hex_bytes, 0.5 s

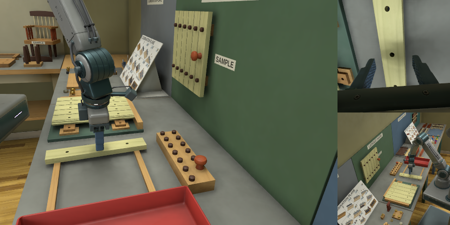R -183 336 604, -9 97 24, 35 26 -90, 63. Base. Camera 1212, 2 38 92, 100 -5 0

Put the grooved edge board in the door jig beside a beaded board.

8017ED9A78008008006CD800800800
